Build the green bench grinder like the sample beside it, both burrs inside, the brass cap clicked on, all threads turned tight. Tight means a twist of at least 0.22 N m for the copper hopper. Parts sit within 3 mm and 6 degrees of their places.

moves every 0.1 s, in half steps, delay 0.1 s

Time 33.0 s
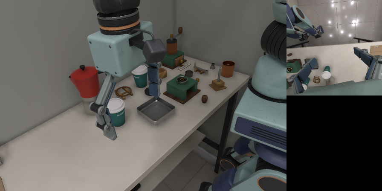C537 R493570329500600500440500420138e568470366

hold
B500501500
B500505500
B500509500
B500514500
B501518500
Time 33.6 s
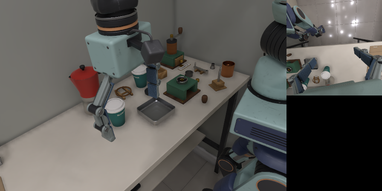C537 R491570327500600500440500420138e566470363

B501522500
B501525500
B500529500
B500532500
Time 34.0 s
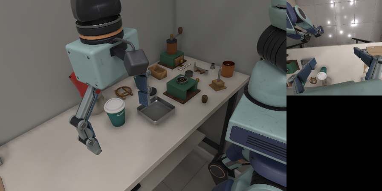C537 R485570319500600500440500420138e559470354

B501533500
B501535500
B501536500
B501537500
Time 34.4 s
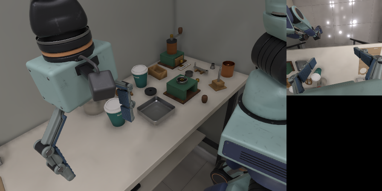C537 R475570307500600500440500420138e549470342

B501537500
B501536500
B501535500
B500534500
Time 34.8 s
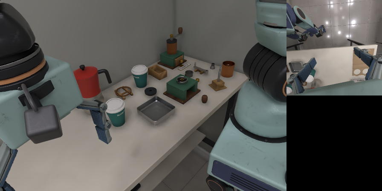C537 R465570295500600500440500420138e539470330

B500532500
B501529500
B501526500
B501523500
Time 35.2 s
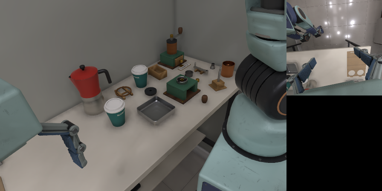C537 R457570284500600500440500420138e531470319

B500519500
B500514500
B500510500
B500505500
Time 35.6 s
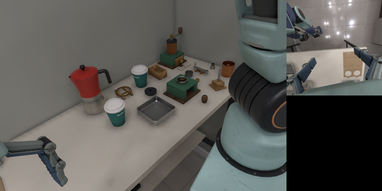C537 R452570278500600500440500420138e527471314

hold
hold
hold
hold
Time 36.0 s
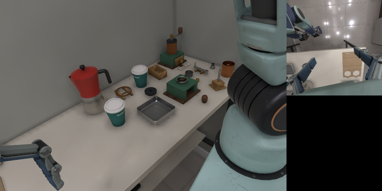C537 R452570277500600500440500420138e527470314

R507518525500502500460
R511538553500502500460
R507554581500504500460
R499564598500506500460
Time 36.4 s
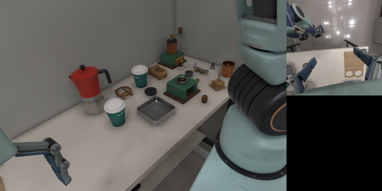C537 R453575285500600500439500421126e528470316

R498562610500510500460
R504552618500512500460
R516540620500514500461
R525532623502516501500
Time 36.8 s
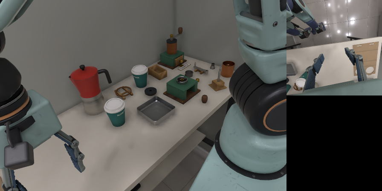C537 R453588310500600499433500426070e527470321

R536524622502518501500
R544516618502520501500
R553510616502522501500
R557508616502522499500
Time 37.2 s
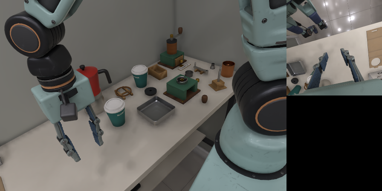C537 R461593336499600500423499436053e532469326

R562504611501520498500
R564502612500520500500
R567500608502522501500
R571498605502522499500
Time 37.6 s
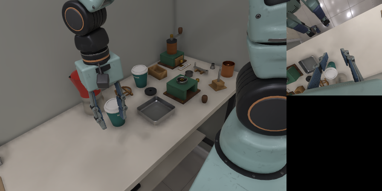C537 R475594361499600499414499449053e536468330

R572498606502520499500
R574498606502520499500
R575498604502522499500
R575498604501522498500
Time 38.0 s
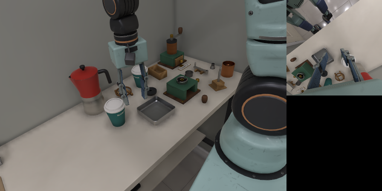C537 R491593385499600500407499464053e538469335

R575498604501520498500
R577500605502520499500
R578502601502522499500
R580502602501522498500
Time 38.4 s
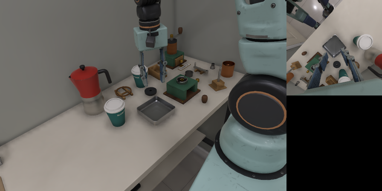C537 R508593408499600500402499479053e536471344

R578504601501520498500
R577506603502520499500
R577510603502520501500
R576512602502520501500
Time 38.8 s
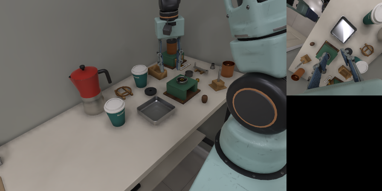C537 R526594431500600499400500495053e534478360

R575518604502518499500
R573524604502514499500
R571534603502512501500
R564544599502510501500
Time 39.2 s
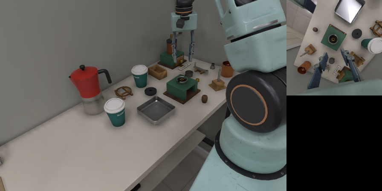C537 R542598454500600499400500507053e537490379

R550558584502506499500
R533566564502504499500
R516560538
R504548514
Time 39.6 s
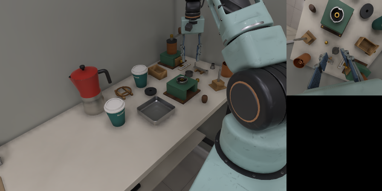C537 R552611470500600499401500512053e540505393

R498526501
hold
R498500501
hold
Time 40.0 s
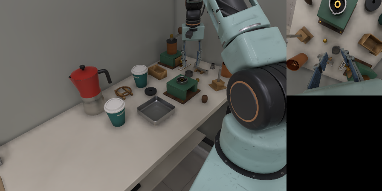C537 R552616471500600500401500512053e540506394

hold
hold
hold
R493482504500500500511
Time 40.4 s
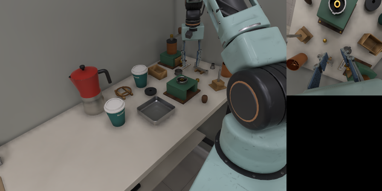C537 R552616471500600500401500512053e540506394

R483466509
R474476515
R474502515
R482522511
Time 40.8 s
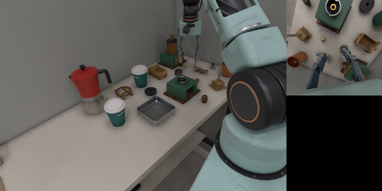C537 R548612473500600500401500512064e538506394

R493530504
R498522501
hold
hold
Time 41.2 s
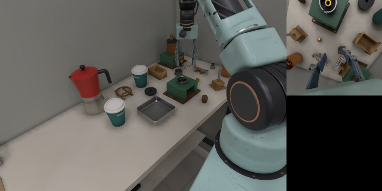C537 R546617474500600500401500512064e538509396

hold
hold
R488478507500516500500
R475460513500532500500
R463472518500542500500
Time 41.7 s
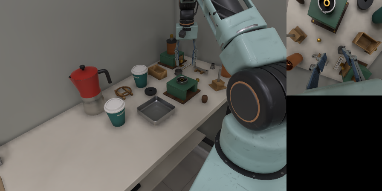C537 R544613475500600500402500520064e536508395

R463500518500544500500
R475524513500530500500
R490534505500514500500
R498524501
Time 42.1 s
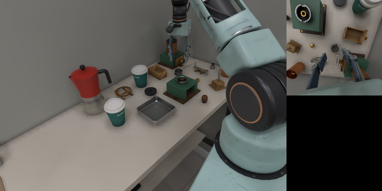C537 R538614478500600500411500545064e533513397

R500508500
hold
hold
hold
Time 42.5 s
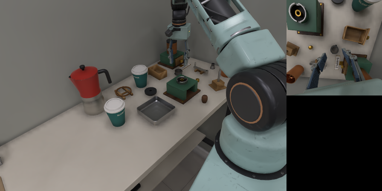C537 R538616478500600500411500546064e533514397

R500516500
R500530500
R500540500
R500540500
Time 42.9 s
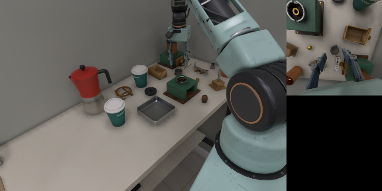C537 R538621478500600500411500545064e533516398

R500536500
R500526500
R500512500
hold
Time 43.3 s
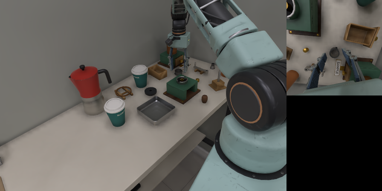C537 R538628478500600500411500545064e532519400

hold
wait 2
R502500501500500500460
R502500501500500500460
R500500500500500500460
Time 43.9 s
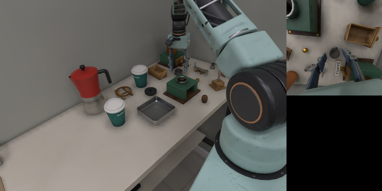C537 R538628478500600500411500545059e533519400

R500500500500500500460
R500500500500500500460
hold
R501486498
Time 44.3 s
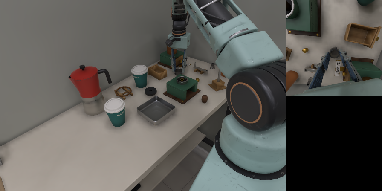C537 R538628478500600500411500545039e533519400

R499462496
R499432483500496500500
R497412461500490500500
R496408438500486500500e489414438
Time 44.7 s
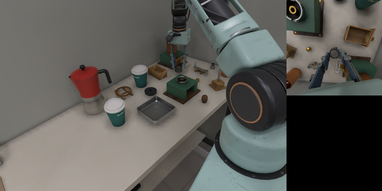C537 R538617476500600500410500543039e532509394

R495414421500484500500
R494428408498482499500
R495440398496482499500
R496462396498482499500
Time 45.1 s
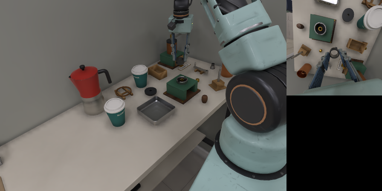C537 R537600458500600501405499532039e532489376

R495486400498482499500
R495512415498484499500
R497532441496490499500
R498542466498494501500
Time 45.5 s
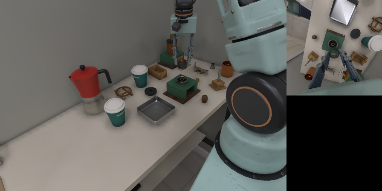C537 R536599438500600501402500520039e534480364

R498542487
R499530496
R500514500
hold
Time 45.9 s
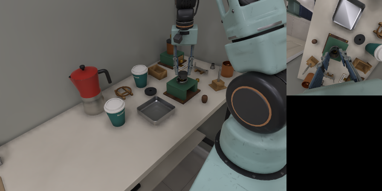C537 R536607435499600500402499518039e533481366

hold
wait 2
R499500502
R498502506
R498506508501502498500
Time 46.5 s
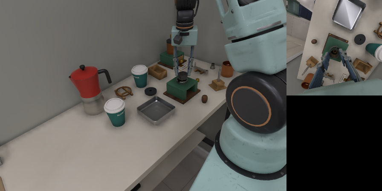C537 R536607435499600501402499518039e533482367

R499508504
R500510500
R500510500
R500510500
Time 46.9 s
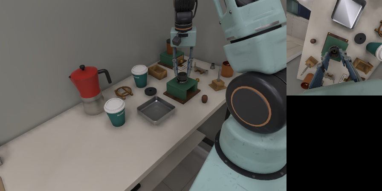C537 R536608436500600501402500519039e532483368

R500510500
R500512500
R501496502
hold
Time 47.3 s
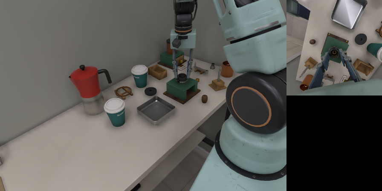C537 R536610435500600500402500519039e532483368

hold
hold
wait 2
R500502500
R501504498
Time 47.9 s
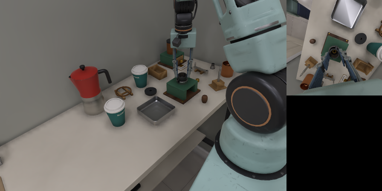C537 R536609436500600501402500519038e532483368

R502506499
R502508499
R500500500
R502498501
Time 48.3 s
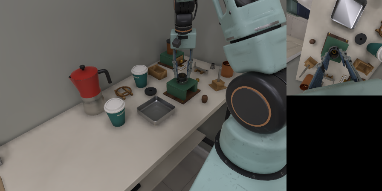C537 R536610436500600501402500519039e532483368

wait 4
R502500501
R502502501
R502506501
R502508501
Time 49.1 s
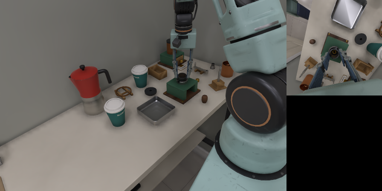C537 R536610436500600501402500519038e532483368

R500500500
hold
hold
hold
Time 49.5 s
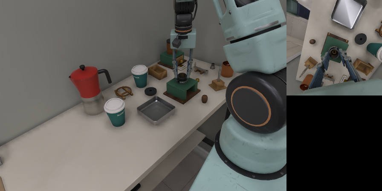C537 R536610436500600501402500519038e532483368

hold
R501498502493500502500
R501498502486500504500
R499498504482500503500
R499498502484500504500
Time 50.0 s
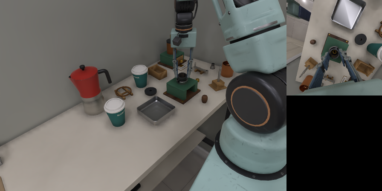C537 R536609436498600494402499519038e533486372

R499500502491500502500
R500500500
hold
hold
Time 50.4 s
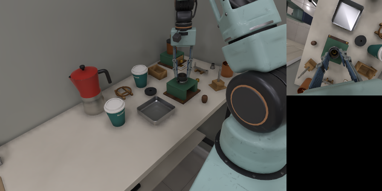C537 R536609436497599488402500519038e533487374

hold
R500500500498502501500
R502500501494506500500
R502500501494506500500
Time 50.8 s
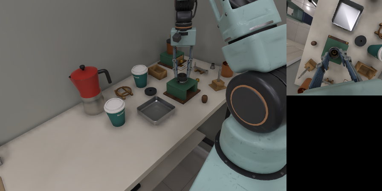C537 R536609436497599487402500521038e533488375

hold
R500500500
R499504502500500500500
R499506502
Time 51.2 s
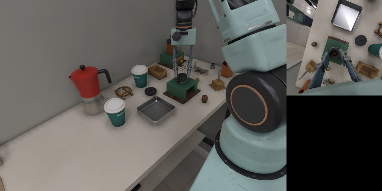C537 R536609436497599485403500523038e533489376

R500508500
R500508500
R500508500
R500508500
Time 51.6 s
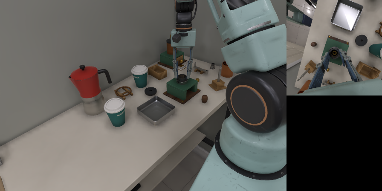C537 R536611437497599485403500523038e532490377

R500508500
R500506500
hold
R500500500
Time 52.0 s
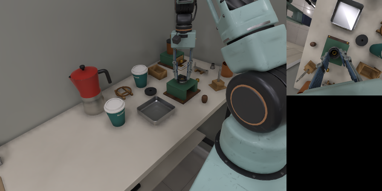C537 R536612437497599485403500523038e532490378

hold
hold
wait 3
R501500498500500500515
hold
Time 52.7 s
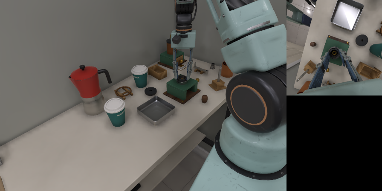C537 R536612437497599485403500523041e532490378

hold
hold
hold
hold
R502472501
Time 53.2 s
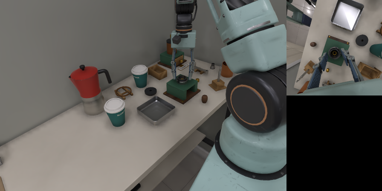C537 R536612437497599485403500523054e532490378

R512442502
R537420503504500499500
R565414505509500498500
R592424507509498498500
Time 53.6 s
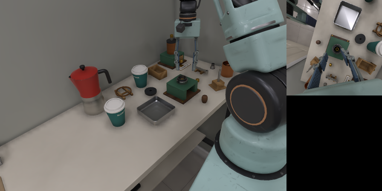C537 R544597437497599489403500523054e537483370

R610446510509498497500
R619478515511500497500
R619504513511500497500
R600532509509498497500
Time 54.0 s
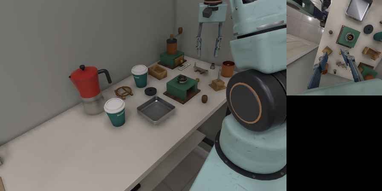C537 R569590440499600497402499522054e546480368

R573550508509498498500
R538554505
R514544502502500499500
R500526500
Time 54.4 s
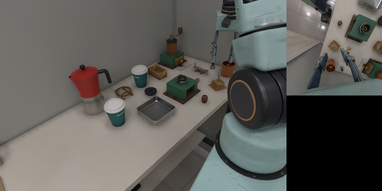C537 R579601441499600500402499521054e550483373

R500508500
hold
hold
hold
R499512502500500500482
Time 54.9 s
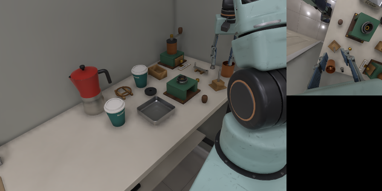C537 R579602441499600501402499521054e550484374

R501524502
R501532502
R501532502
R499526502
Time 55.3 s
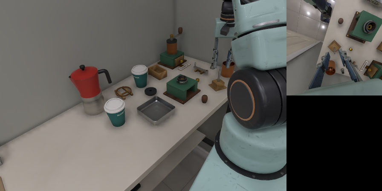C537 R579607442499600500402499521036e550486377

R498520501
R498510499
hold
hold
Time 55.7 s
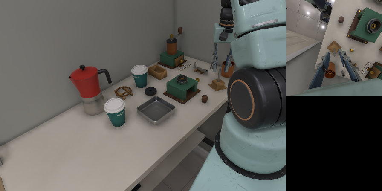C537 R579611442499600500402499521036e550487378

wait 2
R500500500501500498464
hold
R500500500
hold
